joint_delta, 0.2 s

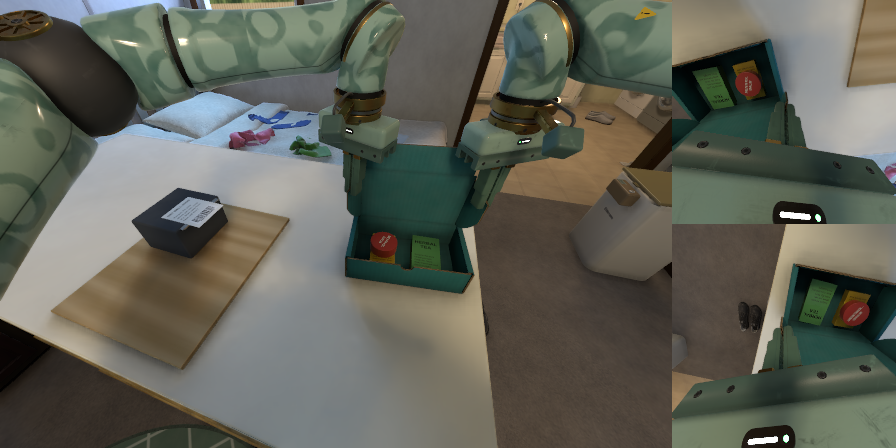R joints 130 22 -100 78 -111 116 -10, 609 -144 147, 1 -3 -100, -44 90 -3, 2. L joints 129 18 -99 78 -109 113 -1, 598 64 148, 2 4 -100, 39 92 4, 2. Torso joints 170. Base. Head 14 42. Camera 241 -1 390, 71 20 -67, 25 -97 -2

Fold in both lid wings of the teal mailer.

R486513527535484491678498 L486512528538478484687498 B500500500
